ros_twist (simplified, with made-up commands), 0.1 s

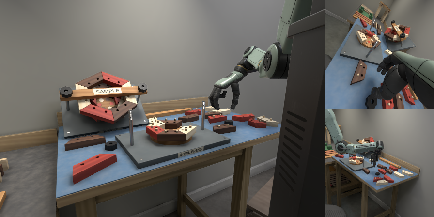R 519 105 104, 0 1 -100, -22 98 1, 55, tips 19 19 148, 31 93 150, 8 94 150, -13 49 80. Base. Camera -355 251 281, 96 17 -22, 17 -99 -1

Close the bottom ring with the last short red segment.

twist: {linear: {x: 0.072, y: -0.226, z: -0.053}, angular: {x: 0.02, y: 0.03, z: 0.39}}
gripper: {position: 0.055}
thumb: {thumb_x: 0.000, thumb_y: 0.000, thumb_z: 0.000}
index: {index_x: 0.000, index_y: 0.000, index_z: 0.000}
middle: {middle_x: 0.000, middle_y: 0.000, middle_z: 0.000}
ring: {ring_x: 0.000, ring_y: 0.000, ring_z: 0.000}
cmd_vel: {linear: {x: 0.000, y: 0.000}, angular: {z: 0.00}}
